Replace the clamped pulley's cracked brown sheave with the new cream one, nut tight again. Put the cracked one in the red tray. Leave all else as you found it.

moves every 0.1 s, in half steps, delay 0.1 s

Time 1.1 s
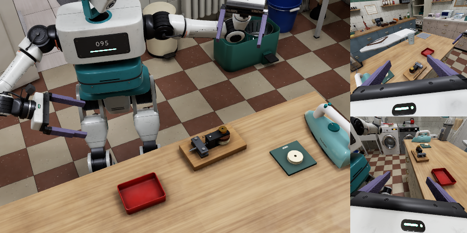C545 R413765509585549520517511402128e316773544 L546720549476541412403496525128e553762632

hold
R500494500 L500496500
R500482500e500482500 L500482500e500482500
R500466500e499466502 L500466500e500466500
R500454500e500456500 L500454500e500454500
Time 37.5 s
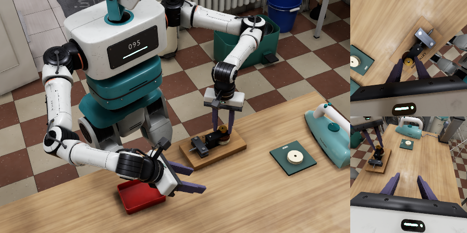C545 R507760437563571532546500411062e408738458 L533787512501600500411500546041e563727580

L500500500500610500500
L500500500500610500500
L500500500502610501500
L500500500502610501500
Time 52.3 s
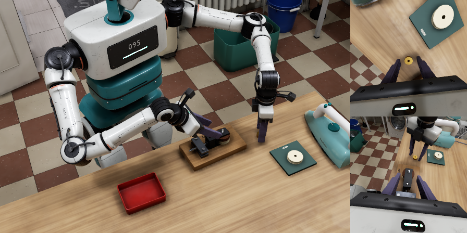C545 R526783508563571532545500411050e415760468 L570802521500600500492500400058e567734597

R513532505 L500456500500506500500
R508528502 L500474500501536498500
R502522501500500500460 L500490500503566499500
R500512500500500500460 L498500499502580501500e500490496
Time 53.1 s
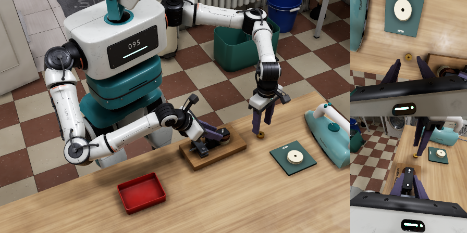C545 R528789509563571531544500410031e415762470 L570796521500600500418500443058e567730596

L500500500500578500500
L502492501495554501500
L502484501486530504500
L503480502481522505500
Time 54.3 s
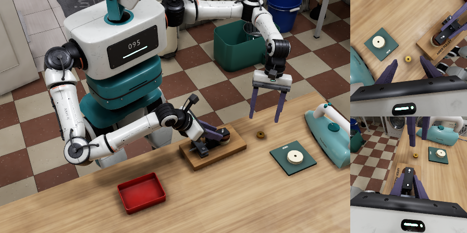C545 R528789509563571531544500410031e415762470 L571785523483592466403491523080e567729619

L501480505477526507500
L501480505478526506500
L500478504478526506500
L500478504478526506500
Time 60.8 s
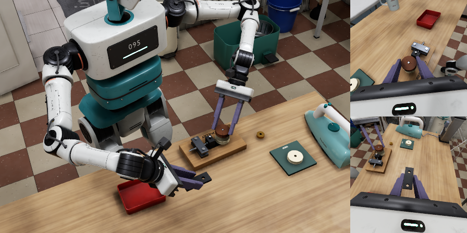C545 R507760437562571533546500411031e409737458 L532786510469571437411500545052e565735626

L466456478500498500500
L441478458500494500500
L424496448500492500500e509512424
L418504445499490502500
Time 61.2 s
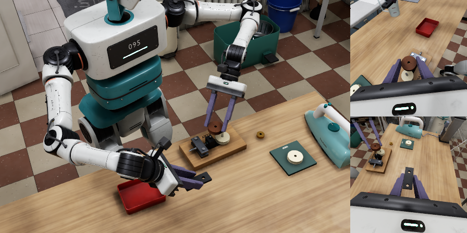C545 R507760437562571533546500411031e409737458 L520778502471571436409500541052e567735615

R500500500501500498500 L417504444499490502500
L417506444500490500500
L417508444500490500500
L418508445500492500500
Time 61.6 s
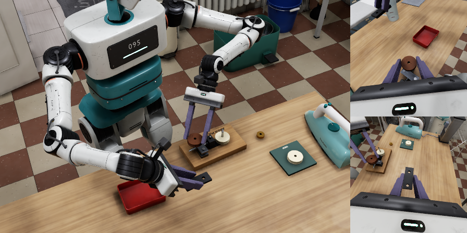C545 R507760437563571533546500411031e408737458 L502780489476571434406500535052e565741592

L418506445497492501500e462522399
L418506445497490501500e454520401
L418506445500490500500e445520403
L417506444500492500500e437512405
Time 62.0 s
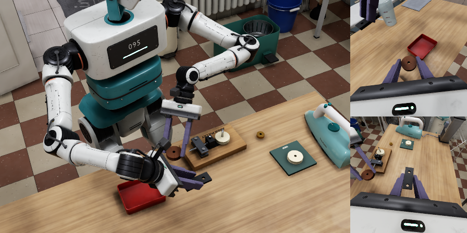C545 R507760437563571533546500411031e409737458 L486781478480571432404500529052e558745575

L416508446500492500500
L420508446500492500500
L427516446500492500500
L438526447497494501500
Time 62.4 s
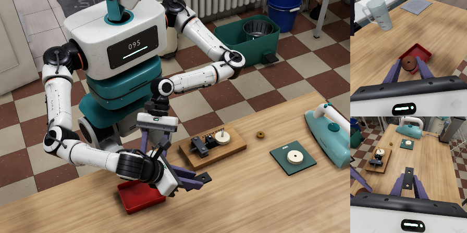C545 R507760437563571533546500411031e409737458 L469783465484571432403500523052e543747555

L459532455497496501500
L478534466
L492522482
L499506495
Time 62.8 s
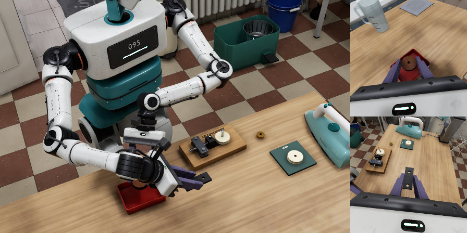C545 R507760437563571533546500411031e409737458 L461790456486571431402500520052e530751547

hold
hold
L500522493
L499544486
L499554486
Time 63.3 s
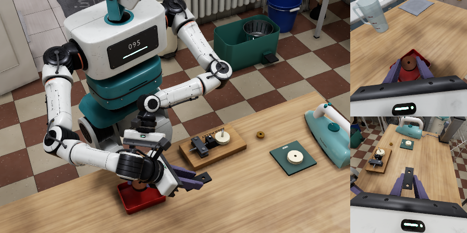C545 R507760437563571533546500411031e409737458 L460793455486571431402500520052e529753547

L500552488
L499542495
L498528499500500500510
L499514502500500500508
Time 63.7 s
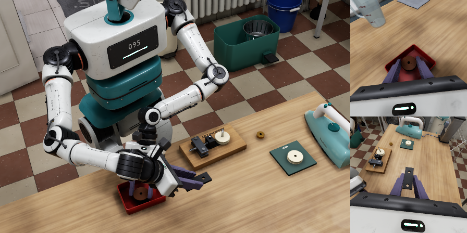C545 R507760437563571533546500411031e408737458 L460803453486571431402500520052e527757548

L500504500500500500500
L500500500
hold
hold
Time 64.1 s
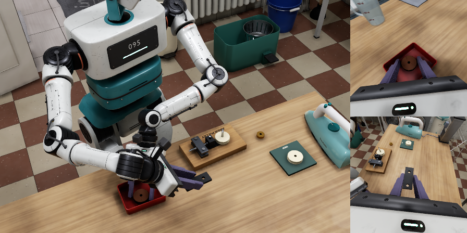C545 R507760437563571533546500411031e408737458 L460805453486571431402500520060e527758548

hold
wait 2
L501472505e507482495
L504442509e516470493
L512426514500498500500e522464494
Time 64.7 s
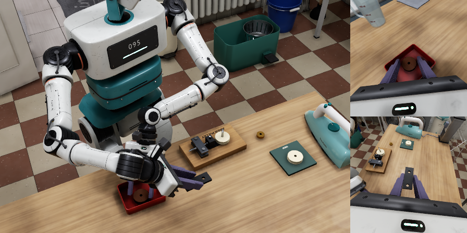C545 R507760437563571533546500411031e408737458 L461798454486571431402500520060e529754547

L527424518
L557446522500494500500
L584476526500490500523
L599496528500490500500
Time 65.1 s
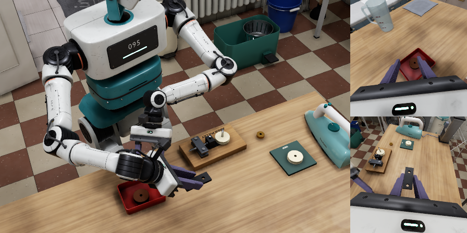C545 R507760437563571533546500411031e408737458 L469787458488570430401500517060e535749549

L604504528500490500500
L605506527500488500500
L605506527500488500500
L604506528500488500500e549488566
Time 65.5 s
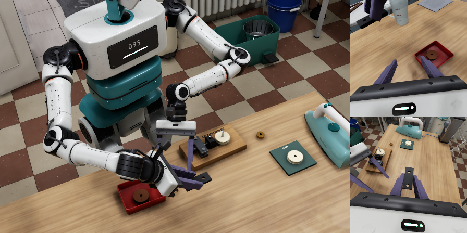C545 R507760437563571533546500411031e408737458 L495787465495570429400500507083e551750566

L604506528501488498500
L605504527501490498500
L605504527500490500500
L604506528500488500500
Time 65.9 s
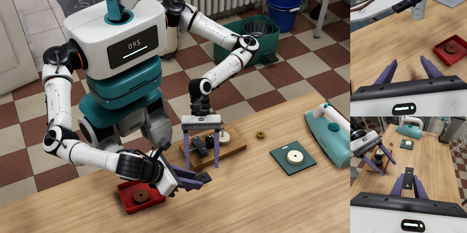C545 R507760437563571533546500411031e408737458 L519788472501570429400500499083e560747582

L604506528500488500500
L604506528500488500500e522482562
L606506529500488500500e518480557
L607504528500488500500e514482555
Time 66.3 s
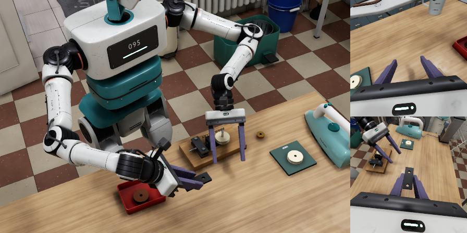C545 R507760437563571533546500411031e408737458 L542790478507570429400500490083e565744596

L604506528500488500500
L604504528500490500500
L604504528500490500500
L604506528500488500500
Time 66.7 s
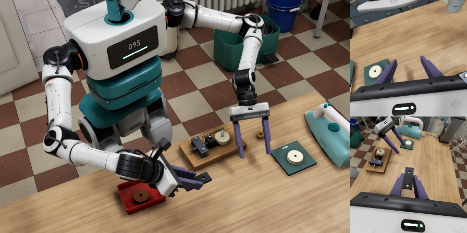C545 R507760437563571533546500411031e409737458 L565791485513570430402500482083e566741607

L604506528501488498500
L604504528501488498500e503484523
L600504526500488500500
L584504523500490500500
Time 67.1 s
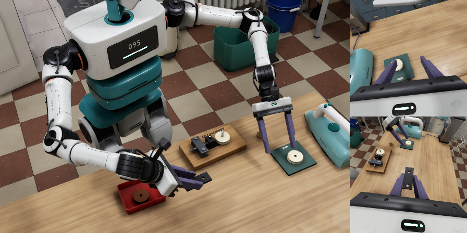C545 R507760437563571533546500411031e409737458 L587792491519570432404500473083e567738612

L562502518498494499500
L533502510
L511502504501498498500
L500500500
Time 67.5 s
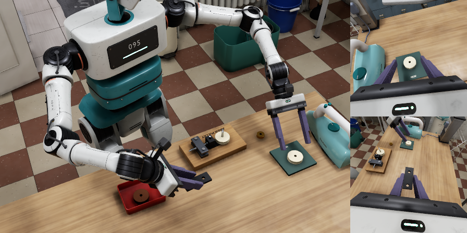C545 R507760437563571533546500411031e408737458 L596793494521570432404500471083e567738613

hold
hold
hold
L502514489500500500493
L503530479
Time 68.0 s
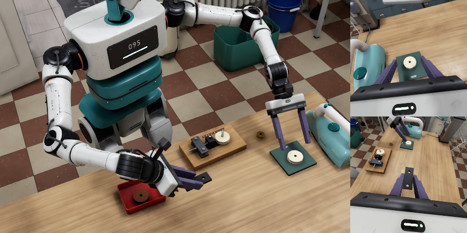C545 R507760437563571533546500411031e409737458 L596793494522570432405500470083e567738612

L504538477
L505536484
L502530492
L501524498
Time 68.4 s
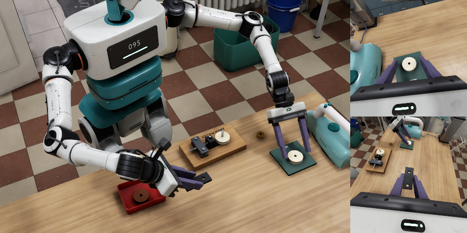C545 R507760437563571533546500411031e409737458 L597800490521570432404500470076e566741608

hold
L500502500
hold
L500500500500500500460
L500500500500500500460
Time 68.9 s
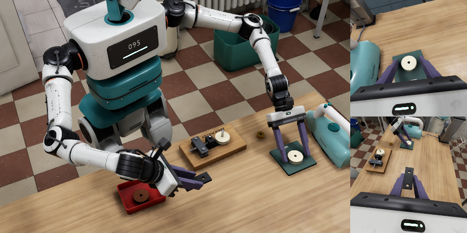C545 R507760437563571533546500411031e409737458 L597803489521570432405500470076e566743607

L500500500500500500460
L500500500500500500460
L500500500500500500460
L500500500500500500490
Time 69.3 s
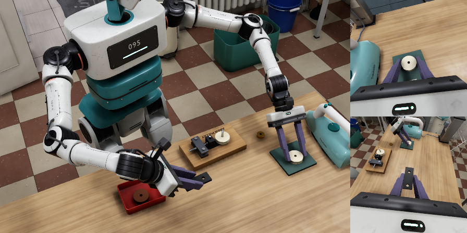C545 R507760437563571533546500411031e409737458 L597803489521570432405500470052e566743607

L500500500500500500490
L500500500500500500490
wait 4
L500474500
L500444500
L498422499
L495416501500502500500
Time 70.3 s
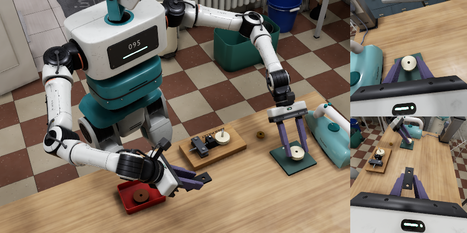C545 R507760437563571533546500411031e409737458 L597793489521570432405500470052e567739608

L477416507500508500500e506466517
L455426513500516500500e505468524
L432448521500524500500e501478533
L413470526501530503500e499486537
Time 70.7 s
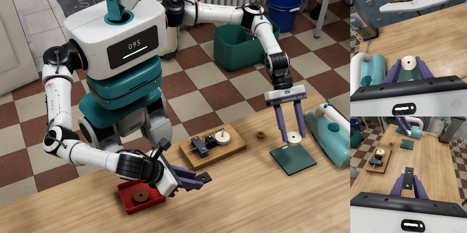C545 R507760437563571533546500411031e409737458 L587777492514570430402501481052e567733614

L404486529499532502500
L400498532500534500500
L398502531500536500500
L398500531501536503500
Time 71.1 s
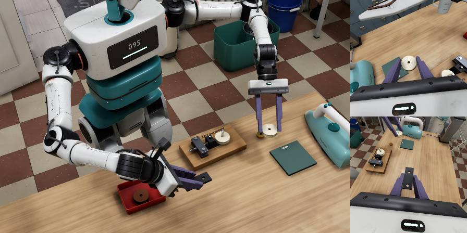C545 R507760437563571533546500411031e409737458 L566775499496570429400501506052e566732622

L400502532501536503500
L400500532500536500500
L400500532500534500500
L405502532502532501500
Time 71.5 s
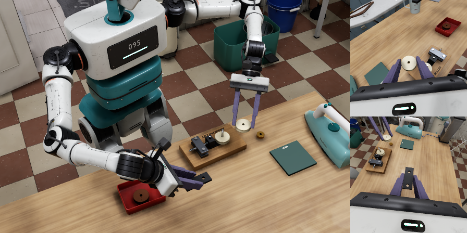C545 R507760437563571533546500411031e409737458 L544775505478570432405501532052e566732626

L428514525502526501500
L453526517499518502500
L476530509
L494526503
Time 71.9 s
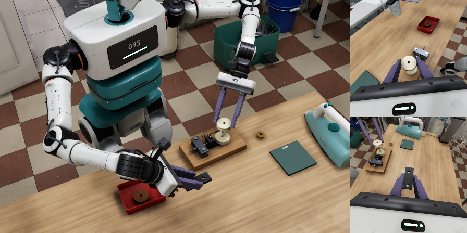C545 R507760437563571533546500411031e409737458 L532779509468570436411500545052e565733627

L500516500
hold
hold
hold
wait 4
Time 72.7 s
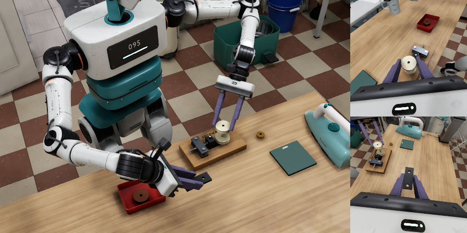C545 R507760437563571533546500411031e409737458 L532782509468570436411500545052e565734627

L497502501
L497504501
L500508500
L500510500
L500510500
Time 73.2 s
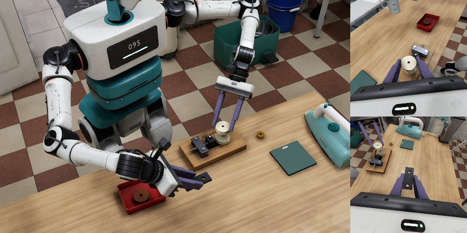C545 R507760437563571533546500411031e409737458 L532783509468570436411500545052e565734627

L500510500
L500512500e501494498
L500512500e501494498
L500510500e499502497
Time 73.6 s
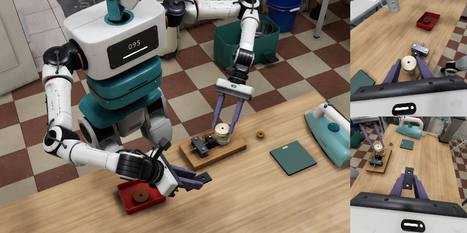C545 R507760437563571533546500411031e409737458 L532786509468570436411500545052e565734627

L500510500
L502514501
L500500500
hold
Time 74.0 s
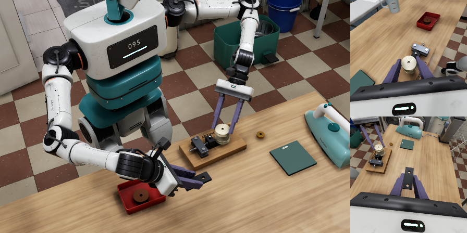C545 R507760437563571533546500411031e408737458 L532786510468570436411500545052e565734627

hold
hold
hold
hold
L500502500
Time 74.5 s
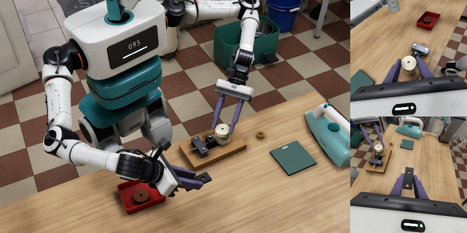C545 R507760437563571533546500411031e408737458 L532786509468570436411500545052e565734627

L499506502
L499508502
L500510500
L500510500
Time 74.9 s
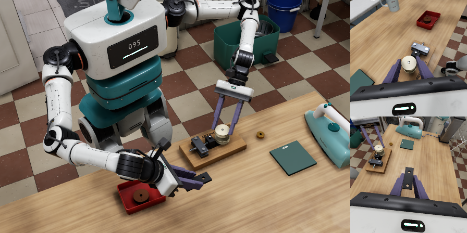C545 R507760437563571533546500411031e408737458 L532788509468570436411500545052e565735627

L500510500
L500510500
L500510500
L500510500
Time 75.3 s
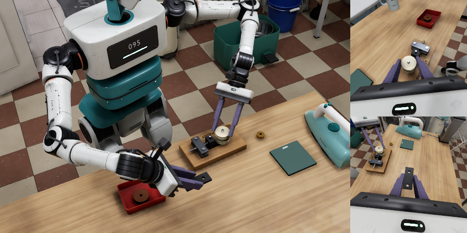C545 R507760437563571533546500411031e408737458 L532790509468570436411500545052e565735627

L499510502
L499510502
L500510500
L500510500
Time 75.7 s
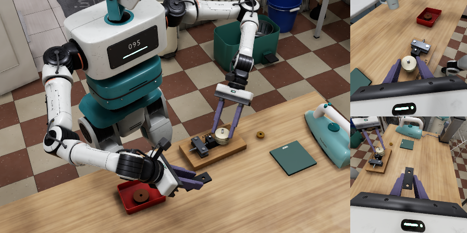C545 R507760437563571533546500411031e408737458 L532792509468570436411500545052e565736627

hold
L500506500503500499500
hold
hold
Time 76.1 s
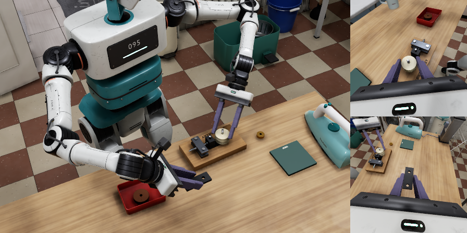C545 R507760437563571533546500411031e409737458 L532792509468570436411500545052e565736626

L500500500500500500500
hold
hold
hold
L500500500500500500524
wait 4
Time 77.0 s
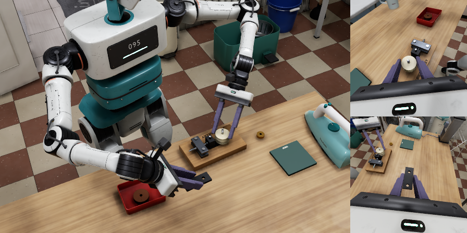C545 R507760437563571533546500411031e408737458 L532792509468570436411500545065e565736626

hold
L502496501
L506478510
L509458519503500499500
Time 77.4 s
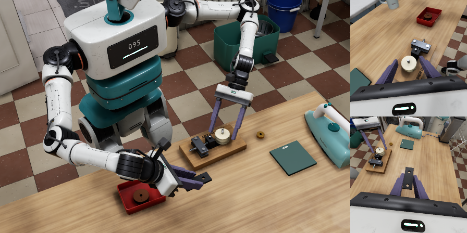C545 R507760437563571533546500411031e408737458 L532792510468570436411500545076e564736628

L522452522509492501500
L536456518513482501500
L539474513518476501500
R501500505 L538488506520472502500
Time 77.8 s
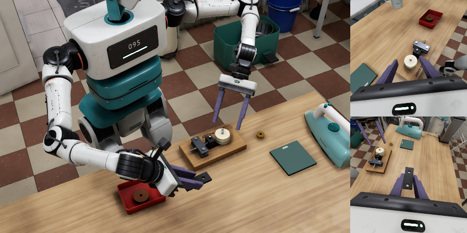C545 R507760437563571533546500411031e408737458 L538782514474574439407497536076e564731630

R507506527 L539496504521472503500
R516512551 L538498506521472503484
R522516573 L538498506522472501500
R525518584 L536498505521472500500
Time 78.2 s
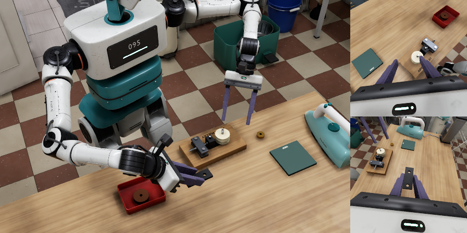C545 R510762445563571532546500411031e406741459 L546781516484583447402490514076e566730625

R526520587 L539500504521472500500
R526520590 L538500506521472503500
R526520590501502498500 L536498505521472503500
R526520590 L535498507521472500500
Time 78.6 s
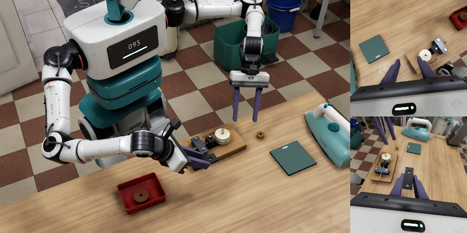C545 R515767465563571532546500411031e405747460 L555781517492591459401487491060e567729618

R526520590 L535498507521472500500
R527520588 L535498507521472503500
R527520588 L535502507521472503500
R525520589 L531506507521474500500
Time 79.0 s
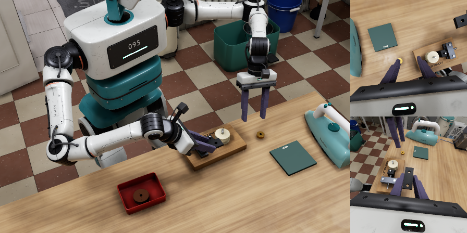C545 R520771482563571532545500411031e408750462 L562780518497596471405489471060e568728612

R525518589 L528514507521474500500e501490463
R527520585500500500500 L525522508521472500500
R523526571 L521536508521472500500
R516530556 L515550506520474502500
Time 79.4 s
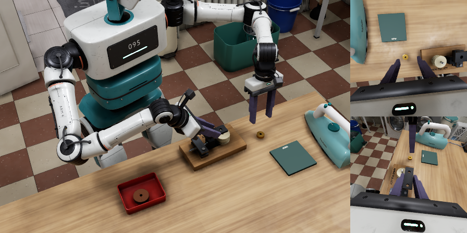C545 R527777503563571531545500411031e416755466 L569784520501599488415494448060e568727602

R506532529 L507552504517478503500
R502530508 L501546503513484501500
R500516500 L499526502505492499500
R498506499
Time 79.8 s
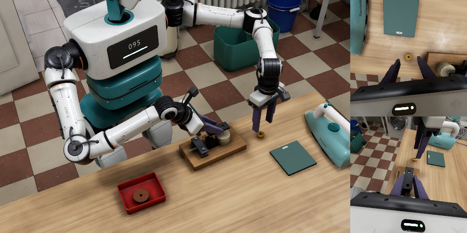C545 R528783509563571532545500411031e417758468 L570795521500600500424500435060e567730596

R498500499500502500500
L500500500500500500500
hold
hold
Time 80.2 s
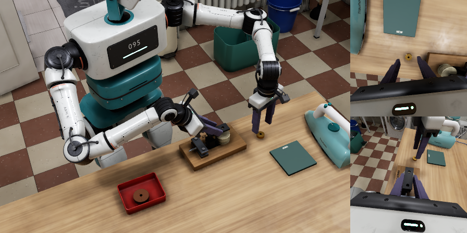C545 R528783509563571531544500410031e416758468 L570795521500600500424500435060e567730596

R500498500
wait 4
R500502500
R500506500500498500500
R500508500
R500508500
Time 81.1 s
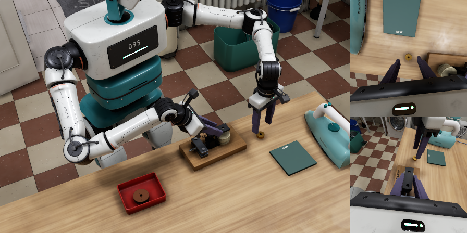C545 R528784509563571532545500411031e416759468 L570795521500600500424500435060e567730596

R500510500
R500510500
R500510500
R500508500
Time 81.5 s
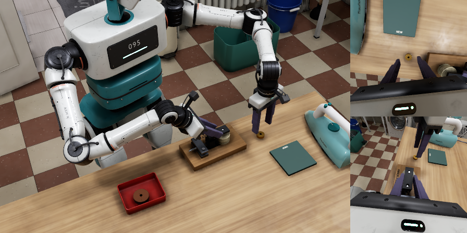C545 R528786509563571532545500411031e416759468 L570795521500600500424500435060e567730596

R500508500
R500510500
R500510500
R500508500
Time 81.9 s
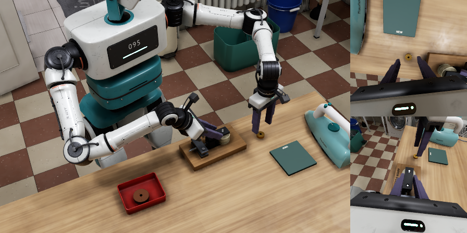C545 R528789509563571532545500411031e416761469 L570795521500600500424500435060e567730596

R500508500
hold
hold
R500500500500500500500
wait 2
